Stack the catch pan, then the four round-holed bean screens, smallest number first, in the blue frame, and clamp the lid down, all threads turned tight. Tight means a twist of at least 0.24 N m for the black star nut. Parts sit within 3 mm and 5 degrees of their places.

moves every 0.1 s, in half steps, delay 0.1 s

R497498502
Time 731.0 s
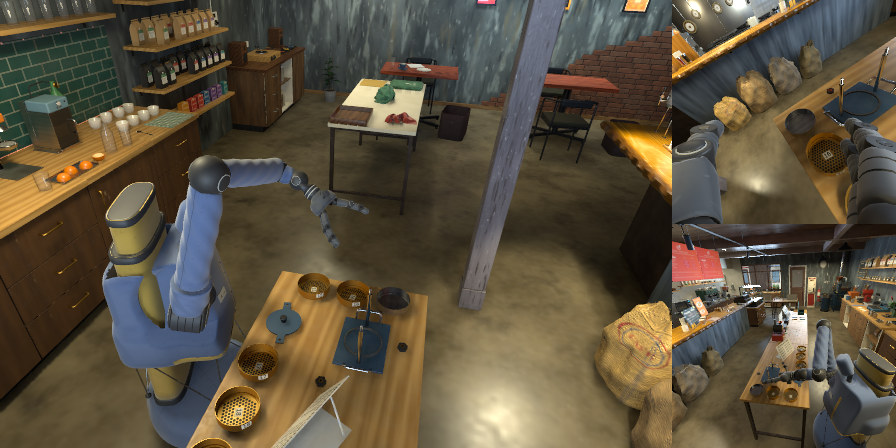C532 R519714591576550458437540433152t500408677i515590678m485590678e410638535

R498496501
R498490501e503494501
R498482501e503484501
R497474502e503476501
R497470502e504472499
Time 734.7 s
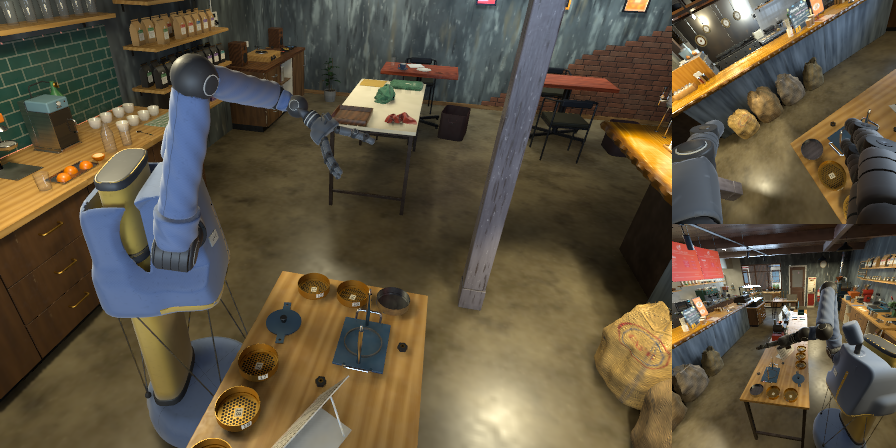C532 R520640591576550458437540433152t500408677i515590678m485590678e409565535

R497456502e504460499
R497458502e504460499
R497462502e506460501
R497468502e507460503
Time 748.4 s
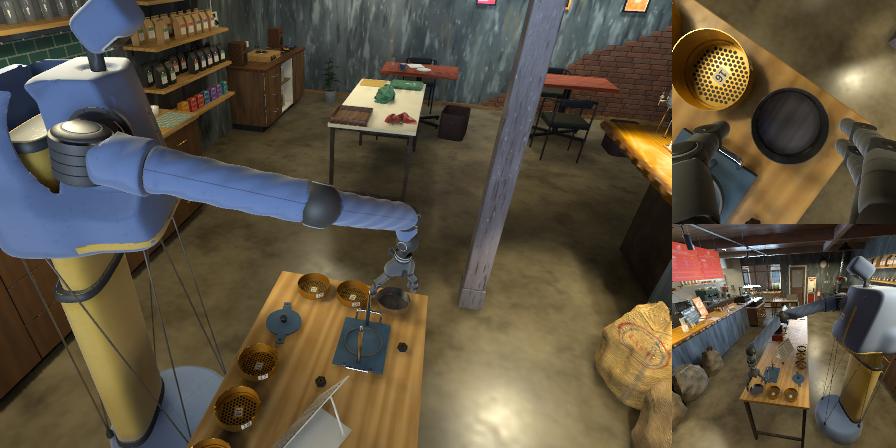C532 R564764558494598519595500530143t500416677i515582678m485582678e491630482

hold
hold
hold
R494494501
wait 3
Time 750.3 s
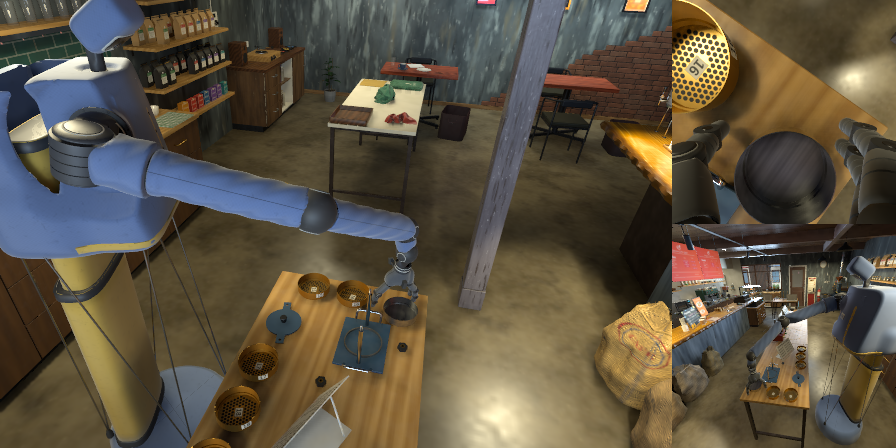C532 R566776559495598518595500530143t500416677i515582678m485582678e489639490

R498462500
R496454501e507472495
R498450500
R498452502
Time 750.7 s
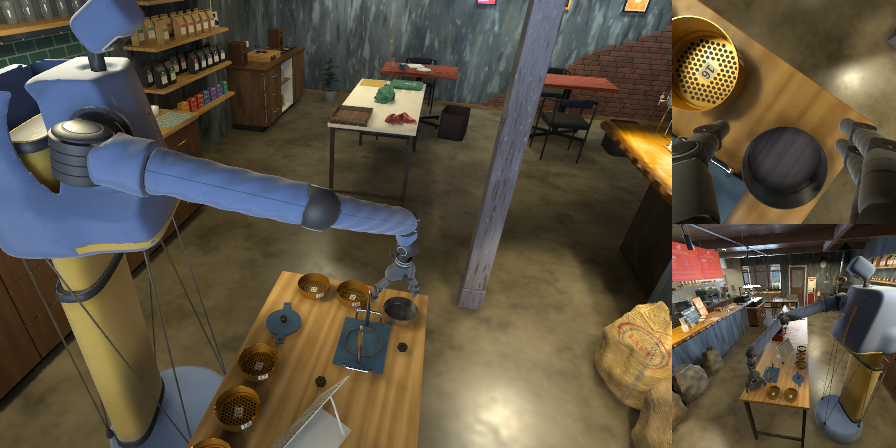C532 R566768559495598518595499530143t500416677i515582678m485582678e490634486

R498462502
R498474500
R496488501
hold
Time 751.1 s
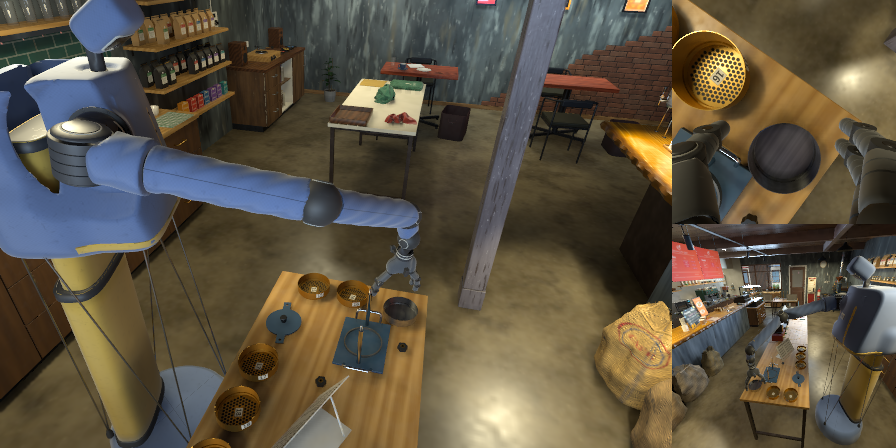C532 R566762559495598518595499530143t500416677i515582678m485582678e491629483

hold
hold
R501498494500506500500
R504500485500514500500
R506502475500522500500
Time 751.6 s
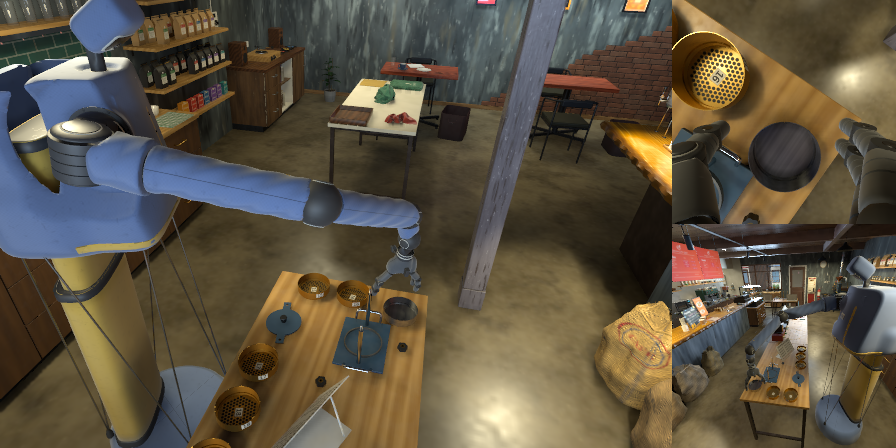C532 R566762558495598519596500527143t500416677i515582678m485582678e491629482

R507504470498528500500
R510504464498532500500
R512508462500534500500
R512514465500534500500e493522481
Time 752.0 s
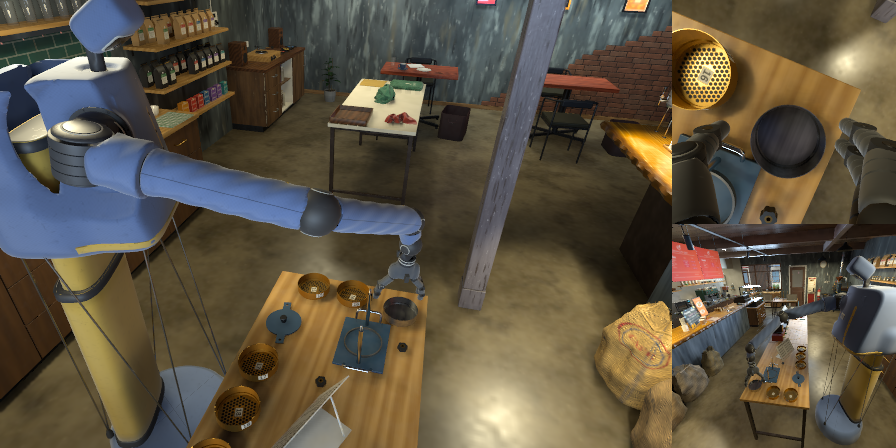C532 R569763551499598519600500506143t500416677i515582678m485582678e490632476

R509526470500530500500e493526493
R503540483500518500500
R501552492
R500542498
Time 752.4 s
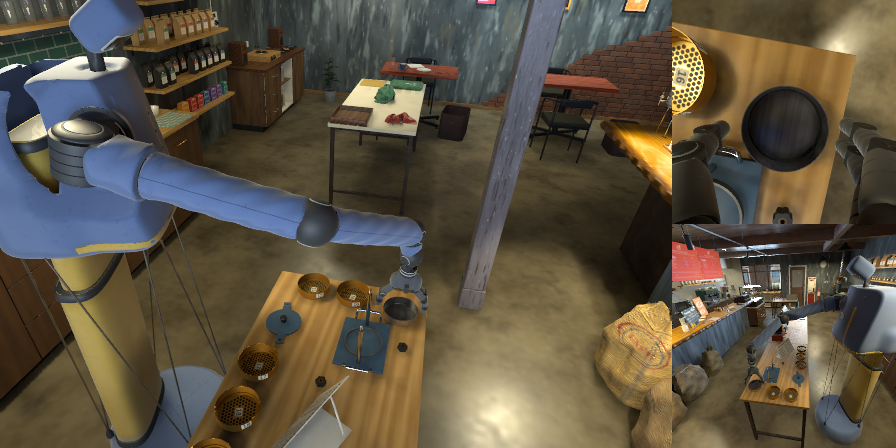C532 R571771545501598519599501488143t500416677i515582678m485582678e489636472

R496526501
R498508500
hold
hold
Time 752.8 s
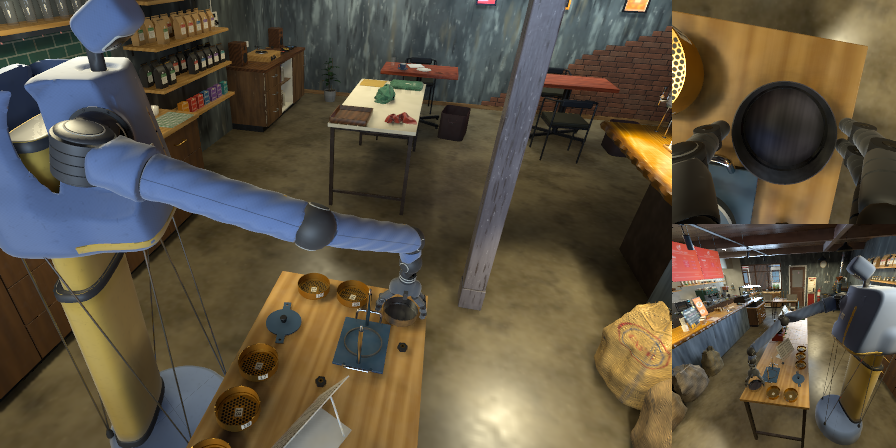C532 R571776545502598519599501488143t500416677i515582678m485582678e488641475

hold
Rt500505500i500496500m500496500
Rt500513500i500488500m500488500
Ri500488500m500488500
Rt500508500i500495500m500495500
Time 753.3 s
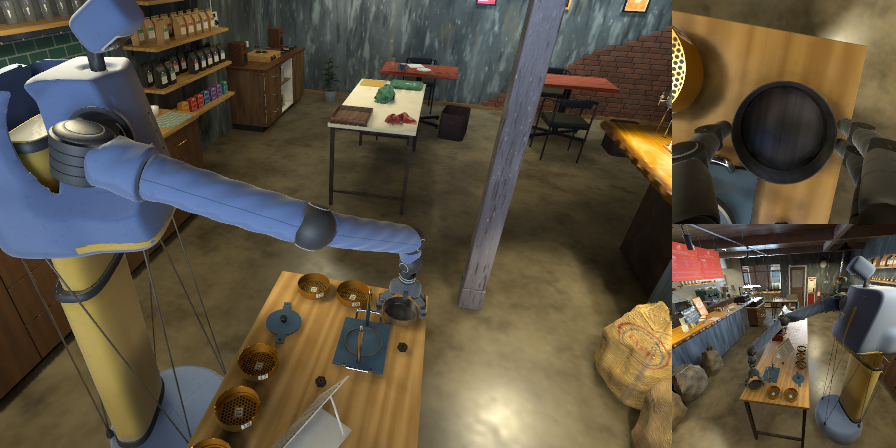C532 R571776545502598519599501488127t500425677i515575678m485575678e488641475

Rt500494500
Rt500503502i500493501m500493501
Rt500514503i500485502m500485502
Rt500523503i500481502m500481502
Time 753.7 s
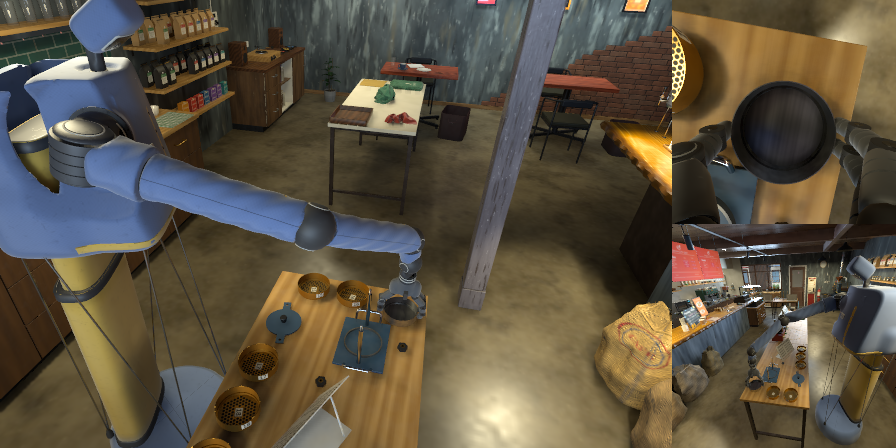C532 R571776545502598519599501488124t500424677i515571678m485571678e488641475

R496494501
R496478501t500525501i500479501m500479501
R498454500
R500428500e512458486
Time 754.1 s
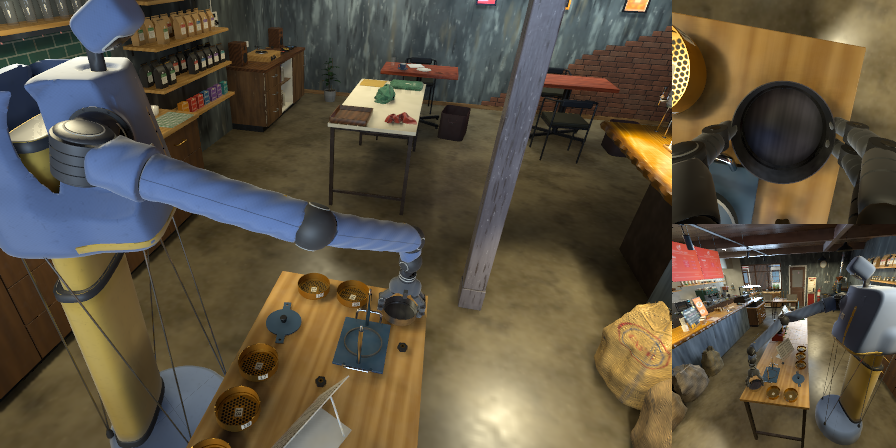C532 R571774545502598519599500488121t500426678i515570679m485570679e488640474

R498410502t500524501i500480501m500480501
R496396501
R493388497t500522502i500482501m500482501
R488386490t500521502e506438464
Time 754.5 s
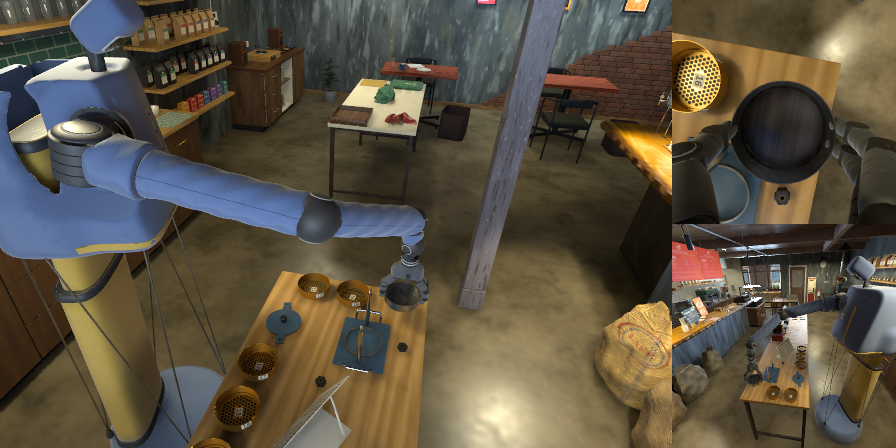C532 R571752544503598519599500488121t500426677i515570679m485570679e490626463

R478392479t500520502i500483501m500483501e503436455
R464400466498504500500e498444440
R450412454496508503500t500519502i500484501m500484501e490456429
R440426443494510503500e483460424
